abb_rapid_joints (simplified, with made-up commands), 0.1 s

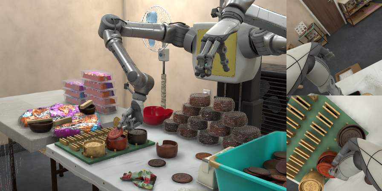R joints 91 47 -115 113 -125 53 106, 566 -188 96, 86 -8 -50, -50 4 -86, 0, tips 17 41 134, 18 59 135, 7 48 68, -12 47 60. L joints 65 71 -39 105 69 -84 45, 699 364 425, 0 0 -100, -100 0 0, 104, tips 9 10 133, 25 -112 135, 6 -113 135, -11 -113 131. Torso joints 730. Base. Camera 1540 912 560, -70 -69 -21, -70 71 0
T_ROB_R: MoveAbsJ [91.5,47.3,-114.9,112.7,-125.4,53.3,105.9], v10, fine, tool0;
T_ROB_R: g_MoveTo 0.0;
T_ROB_R: Set_thumb [16.9,40.8,134.3];
T_ROB_R: Set_index [17.5,59.0,135.2];
T_ROB_R: Set_middle [7.3,48.4,68.0];
T_ROB_R: Set_ring [-11.5,46.9,60.2];
T_ROB_L: MoveAbsJ [65.0,71.1,-39.4,105.2,68.6,-84.0,45.1], v10, fine, tool0;
T_ROB_L: g_MoveTo 103.7;
T_ROB_L: Set_thumb [8.8,10.0,133.1];
T_ROB_L: Set_index [24.9,-112.4,134.9];
T_ROB_L: Set_middle [6.5,-112.6,135.3];
T_ROB_L: Set_ring [-11.3,-113.2,131.3];
Set_torso [729.9];
Set_base [0.0,0.0,0.0];

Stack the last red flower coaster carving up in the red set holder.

T_ROB_R: MoveAbsJ [91.3,47.2,-114.9,112.5,-125.6,53.2,105.9], v30, fine, tool0;
T_ROB_R: Set_index [17.5,59.1,135.3];
T_ROB_R: Set_middle [7.2,47.6,68.3];
T_ROB_R: Set_ring [-11.1,46.2,60.6];
T_ROB_L: MoveAbsJ [64.9,71.2,-39.3,105.3,68.6,-84.0,45.1], v10, fine, tool0;
Set_base [0.1,0.0,0.0];
